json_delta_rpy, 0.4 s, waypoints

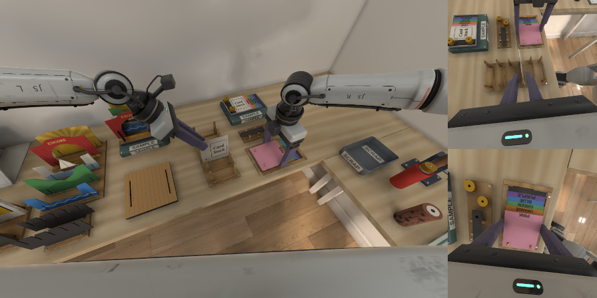R 475 -201 24, 2 -5 -100, -94 -33 0, 100. L 461 54 106, 7 -58 -81, -94 -31 14, 22. Base. Head -2 54. Camera 144 -3 504, 59 -2 -81, -4 -100 0

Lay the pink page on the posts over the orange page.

{"right": {"position": {"x": 0.1, "y": 0.1, "z": -2.6}, "grip": 0.95}, "left": {"position": {"x": 0.1, "y": -4.5, "z": -5.9}, "rotation": {"roll": 0.0, "pitch": -0.1, "yaw": 0.1}, "grip": 0.00}, "base": {"forward": -0.1, "left": 0.0, "turn_left": 0.0}}
